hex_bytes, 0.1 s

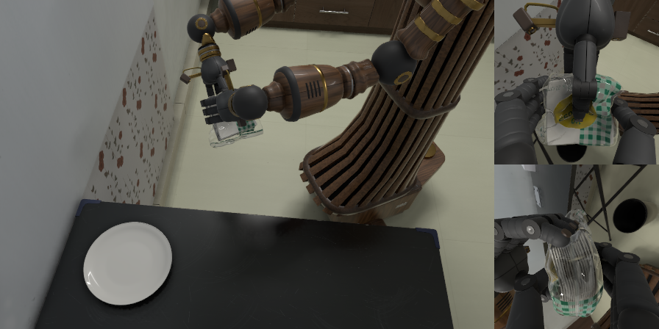R -43 847 780, 32 55 -78, -20 84 51, 30, tips 0 -24 144, 23 23 146, 0 24 147, -23 23 147. L -48 830 780, -26 72 64, 93 1 37, 87, tips 0 56 145, 23 -48 147, 0 -49 147, -23 -49 147. Camera 1713, 1 82 58, 100 -1 0

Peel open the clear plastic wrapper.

7FD8007D9800800800E208008008008008008008008008008008008008008008008008008006C8800800800800800800800800800800800800
